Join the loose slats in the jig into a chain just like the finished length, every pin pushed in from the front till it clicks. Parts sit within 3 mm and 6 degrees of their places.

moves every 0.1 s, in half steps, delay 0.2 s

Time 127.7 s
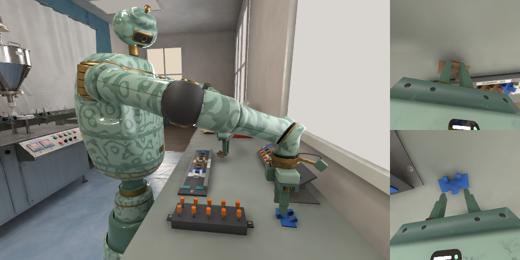C512 R559580365500600500482500402042e495503342 L538578473501600500447500415018e518498537

L428500392498568500500
L426500390500570500500
L426500390500568500500
L426498392498568500500
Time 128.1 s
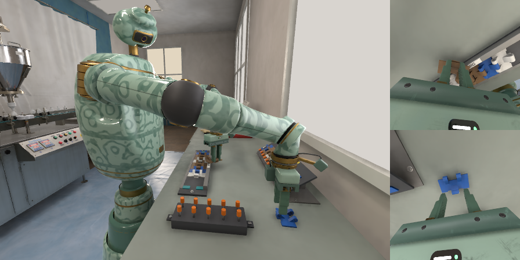C512 R559580365500600500482500402042e495503342 L522578450500600500412500452018e523501518

L428498394498562500500
L433498399498552500500
L444500418498532500500
L461500443
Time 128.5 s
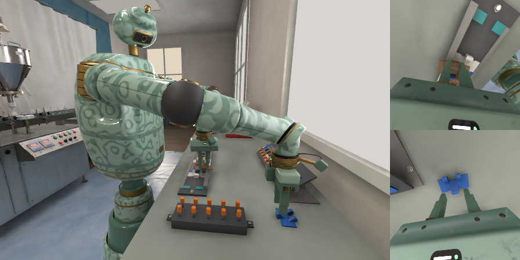C512 R559580365500600500482500402042e495503342 L507577427500600500400500499018e523503495

L479502473
L495502493
L500502500500500500500
hold
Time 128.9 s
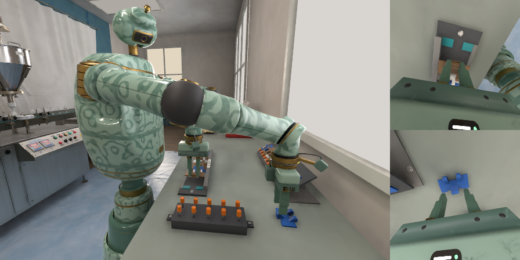C512 R559580365500600500482500402042e495503342 L498577414500600500401500513018e520505481

L500504500
R498504498498502500500 L500516500502500498500
R498508498 L502526500504498497500
R498514500500502500500 L504524499
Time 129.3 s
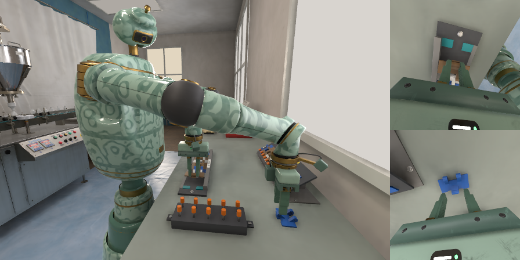C512 R559580365500600500482500402042e495503342 L499577414500600500401500513018e519505481

R500520500 L504514501
R500522502 L504510510
R498520502e505502507 L504512515
R500516500 L504514515
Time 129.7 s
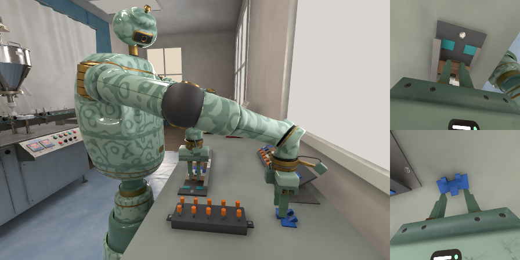C512 R559583365500600500481500402042e495505343 L499581414501600502401500512018e518507480

R500512500 L504512514
L503508508
R500504500500500500469 L503504504500500498517
hold
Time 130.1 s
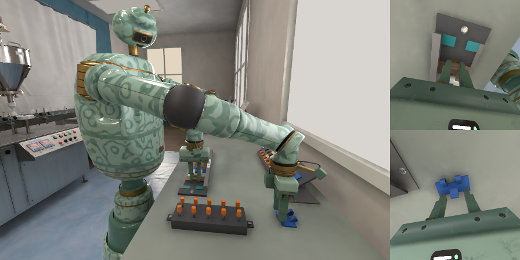C512 R559586365500600500481500402042e495506344 L500584417500600501401500512018e519508482

L500502500500500500500
hold
R498498500 L498500502500500500506
R498472500500496500500 L503486522
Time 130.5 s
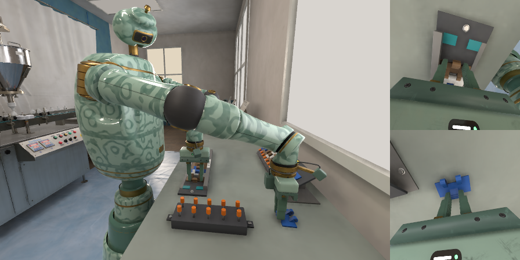C512 R559586365500600500481500402018e495506344 L500584417501600501401501512035e519508483

R494444503500488500504 L513472544500498500500
R471428519500464500500 L523472579500496500500
R441434536498442500500 L529484609500494500500
R417460552498430502500 L534490624500492500500
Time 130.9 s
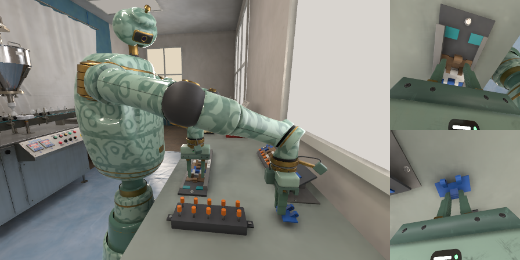C512 R559581365500600500485500401019e495503342 L501581421501600501401501512041e521506487

R402486560498426502500 L537492628500492500500
R397500563500424502500e475494472 L537492628500492502500
R393504564500424502500 L535492628502492502500
R393504564500426502500 L535492628502492500500
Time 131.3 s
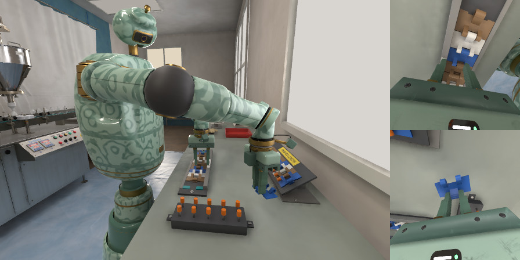C512 R544571375501600499530499405019e488498333 L508577445501600500400501507041e524501512

R393504564500426502500 L537492628502492500500
R393504564499424504500 L537492628500492500500
R395504563498426502500 L537492628500492502500
R397510563500430502500 L537492628502492500500
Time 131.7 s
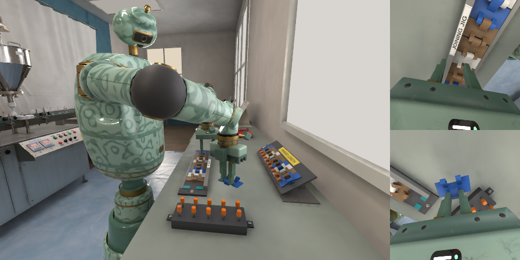C512 R522571388501600499575499434019e485498329 L516575472501600500400501501041e516497540

R404520558500438502500 L536490626502492500500
R432532541500460502500 L534490624502492500500
R461536522500484502500 L533492616500492502500
R483526509 L527496593
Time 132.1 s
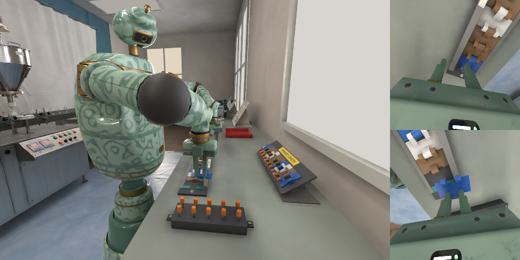C512 R501573401501600499598499479019e487502333 L523573498500600500400500495041e500494562

R494512503 L518498564502498500500
L509500531
L504500512
hold
